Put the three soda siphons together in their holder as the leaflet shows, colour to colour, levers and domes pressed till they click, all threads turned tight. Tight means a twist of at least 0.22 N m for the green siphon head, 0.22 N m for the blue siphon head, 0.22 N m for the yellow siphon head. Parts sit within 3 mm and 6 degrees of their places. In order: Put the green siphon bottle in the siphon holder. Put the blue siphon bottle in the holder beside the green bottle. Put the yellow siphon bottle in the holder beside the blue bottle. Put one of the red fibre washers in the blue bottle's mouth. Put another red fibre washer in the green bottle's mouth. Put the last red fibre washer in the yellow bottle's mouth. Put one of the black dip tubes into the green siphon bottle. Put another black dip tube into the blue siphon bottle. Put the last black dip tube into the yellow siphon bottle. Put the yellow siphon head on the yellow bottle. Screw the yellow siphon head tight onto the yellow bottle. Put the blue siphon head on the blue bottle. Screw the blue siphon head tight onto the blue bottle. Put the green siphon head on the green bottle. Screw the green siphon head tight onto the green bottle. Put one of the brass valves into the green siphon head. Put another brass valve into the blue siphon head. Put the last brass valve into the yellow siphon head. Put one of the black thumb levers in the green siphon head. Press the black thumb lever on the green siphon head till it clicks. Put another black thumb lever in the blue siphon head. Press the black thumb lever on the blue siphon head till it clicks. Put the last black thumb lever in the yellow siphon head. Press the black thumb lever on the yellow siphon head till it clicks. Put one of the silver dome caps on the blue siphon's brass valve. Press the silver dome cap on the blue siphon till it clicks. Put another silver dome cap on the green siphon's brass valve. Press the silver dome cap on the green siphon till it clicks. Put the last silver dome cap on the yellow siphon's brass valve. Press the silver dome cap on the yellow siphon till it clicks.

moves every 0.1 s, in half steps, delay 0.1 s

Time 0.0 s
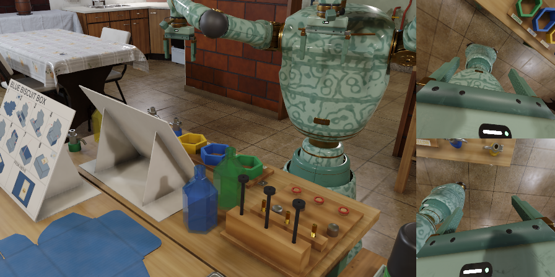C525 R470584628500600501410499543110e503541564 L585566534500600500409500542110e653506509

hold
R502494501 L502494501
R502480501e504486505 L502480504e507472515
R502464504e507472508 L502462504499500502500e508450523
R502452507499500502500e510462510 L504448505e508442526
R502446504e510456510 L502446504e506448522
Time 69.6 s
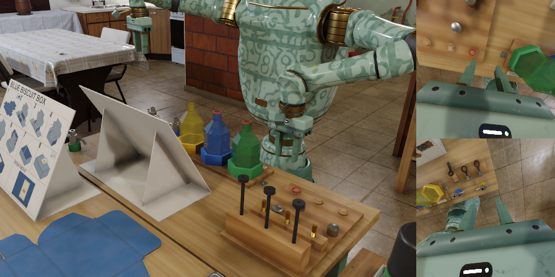C525 R434575609501600500436501577043e462532674 L554622481500600500428500570042e617541457

L535564469
L519552484
L508536493
L502520497
hold
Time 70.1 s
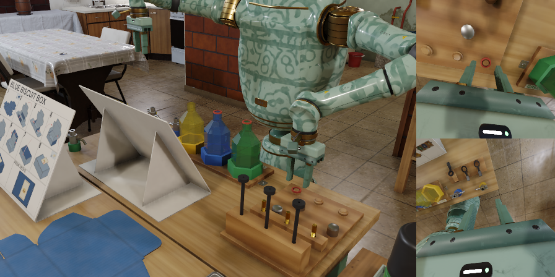C525 R434575609501600500436500577043e462532674 L562638474500600500428500570042e623546458

hold
hold
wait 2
L500508503500498500500
L499516504
L500520503500498500500
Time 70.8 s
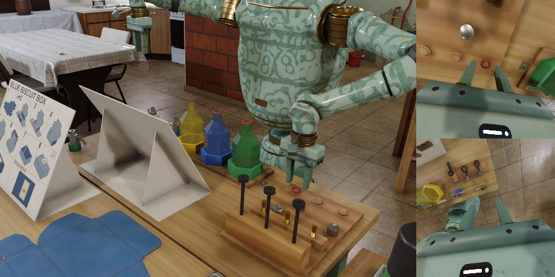C525 R434575609501600500436500577043e462532674 L562640474500600500428500569042e622547458

L500518500
L502512501
L500508500
L500504500
L500502500
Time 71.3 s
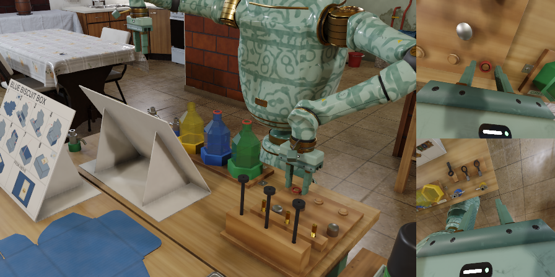C525 R434575609501600500436500577043e462532674 L562644474500600500427500569042e621548458

hold
hold
L502498501500500500460
L502498501500500500460
L500500500500500500469
hold
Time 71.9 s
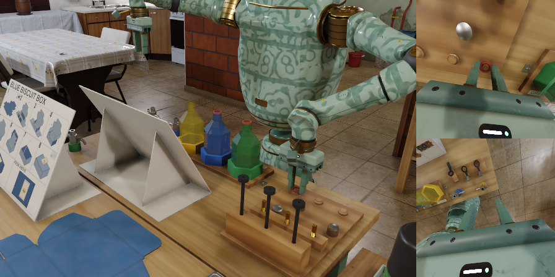C525 R434575609501600500436500577043e462532674 L562644475500600500427500569026e621549458

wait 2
L498478503
L494452508
L479430522e495474496
L464416536e474468491
L453412545
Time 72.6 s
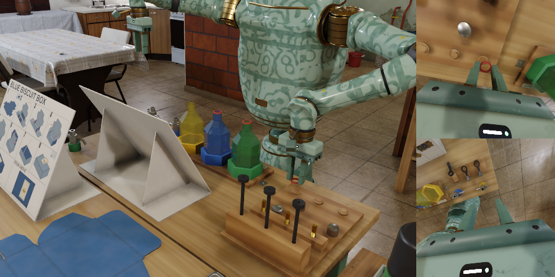C525 R434575609501600500436500577043e462532674 L560635477499600500427500569026e621545458

L449414549
L449416549
L448414551
L447416553
L443426555
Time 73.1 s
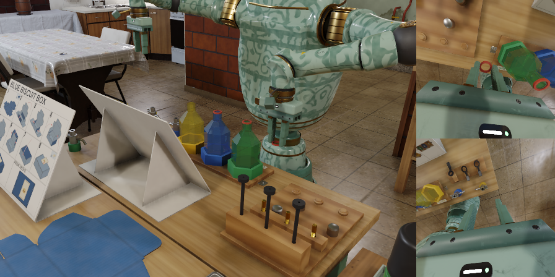C525 R434575609501600500436500577043e462532674 L546611489500600500427500569026e607535455

L434446563
L425466569
L421478574
L420484575
L419486577
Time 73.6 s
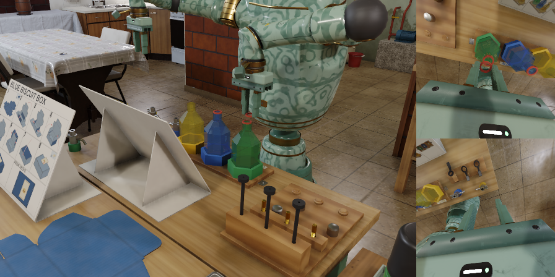C525 R434575609501600500436500577043e462532674 L527598506501600499427501569026e579524459

L417486576
L419486574502502501500
L419486574
L419488574
L419488574
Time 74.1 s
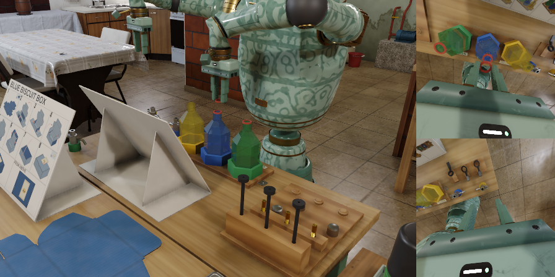C525 R434575609501600500436500577043e462532674 L505594526501600500428501569026e552520474

L424490571
L432494562
L450510545
L468524526
L483526510
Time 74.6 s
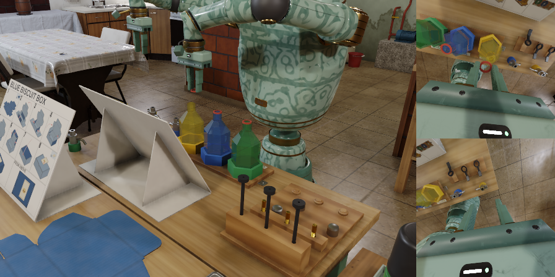C525 R434575609501600500436500577043e462532674 L487593544501600500428501569026e536521493

L493520502
hold
L501502498
hold
hold
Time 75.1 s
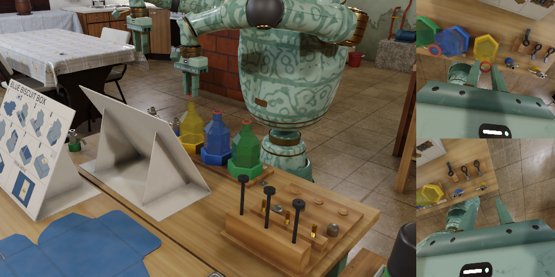C525 R434575609501600500436500577043e462532674 L485597545500600500428500569026e534524495

hold
L500502500
L500506500
L501508498
L501508498
L503508500
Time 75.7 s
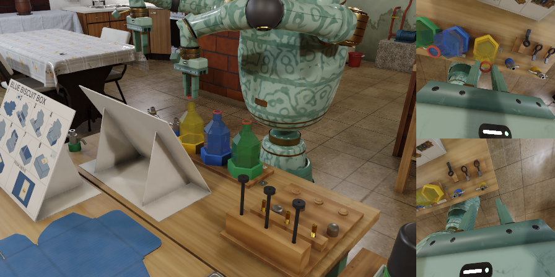C525 R434575609501600500436501577043e462532674 L484599545500600500428500569026e534525495

L502508501
L500508500
L500508500
L500510500
L502510501
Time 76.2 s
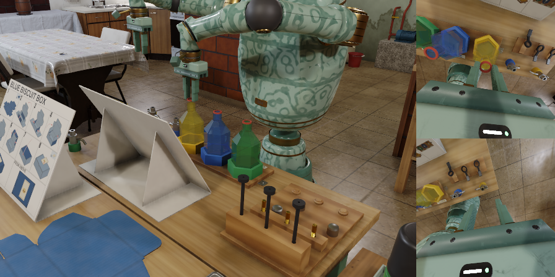C525 R434575609501600500436500577043e462532674 L485601545500600500428500569026e533526494

L502508501
L501506498
L501506498
L500504500
L502504501
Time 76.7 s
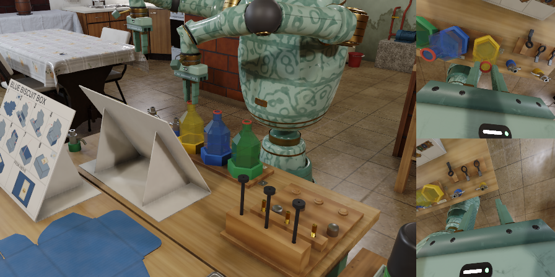C525 R434575609501600500436500577043e462532674 L485603545500600500428500569026e533528494

L502508501
hold
L500498500
hold
hold
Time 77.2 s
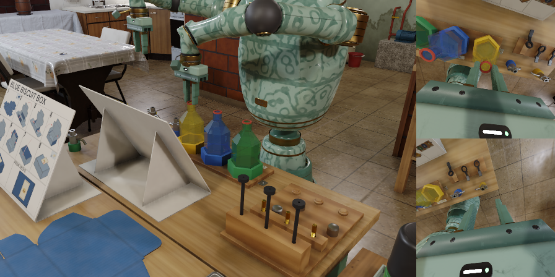C525 R434575609501600500436500577043e462532674 L485604545500600500428500569026e533528494

hold
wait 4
L501500498
L504502498
hold
L504502501
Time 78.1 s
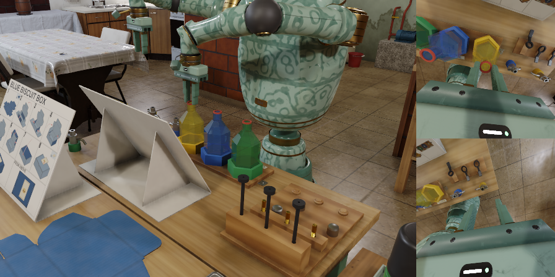C525 R434575609501600500436501577043e462532674 L485604545500600500428500569026e533528494

L505502504
L504502505
L499502504
L496500502
L496500499
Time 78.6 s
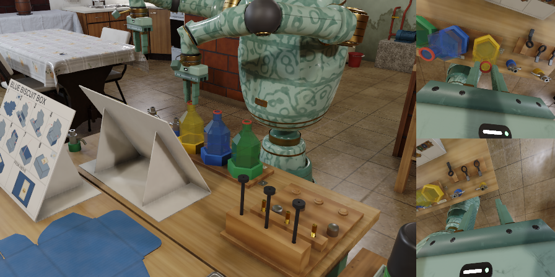C525 R434575609501600500436500577043e462532674 L485604545500600500428500569026e533528495

L498500496
hold
L501500496
L504500495
L505502496
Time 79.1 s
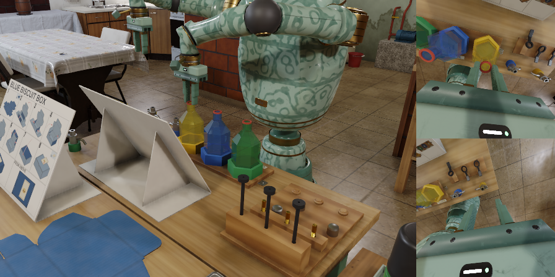C525 R434575609501600500436501577043e462532674 L484604545500600500428500569026e533528495

L504502501
L502502504
hold
L500500500
hold
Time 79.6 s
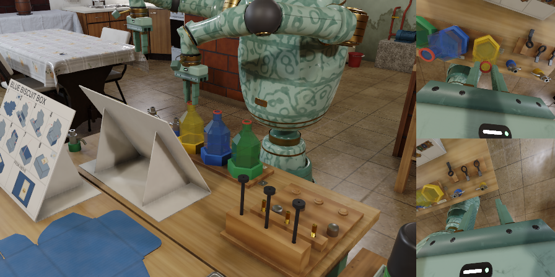C525 R434575609501600500436501577043e462532674 L485604545500600500428500569026e533528494

hold
L500500500500500500516
hold
hold
hold
